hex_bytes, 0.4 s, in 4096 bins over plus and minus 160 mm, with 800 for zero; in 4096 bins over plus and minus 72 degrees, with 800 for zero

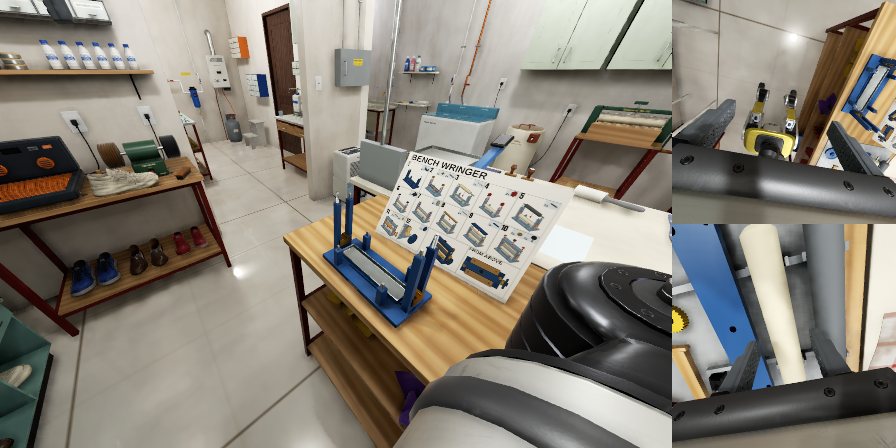R 653 381 217, 0 100 0, 76 0 65, 60. L -245 -41 180, 0 100 0, 77 0 64, 110. Base. Head -40 34. Camera 490, 0 56 83, 100 0 0

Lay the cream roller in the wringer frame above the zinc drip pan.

80E7D68EA800800800754800800800800800800000800800800800800
